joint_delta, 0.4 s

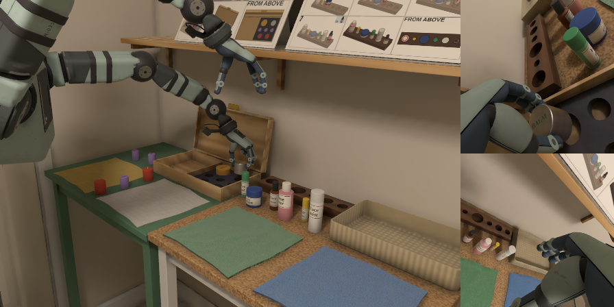R joints 152 13 42 95 46 -21 -10, 555 -109 1177, 0 0 -100, 100 0 0, 81, tips 13 -10 103, 18 89 104, 3 90 105, -11 90 102. L joints 96 8 -18 43 -42 -15 -17, 673 235 865, 0 0 -100, -81 59 -1, 36, tips 12 -11 105, 20 -60 105, 5 -60 105, -8 -37 47. Torso joints 754. Base. Camera 280 -1015 1339, 26 91 -32, 96 -27 1

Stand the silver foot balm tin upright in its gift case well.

L508474479542526550480485t500485498i499507498m501507498r500500500
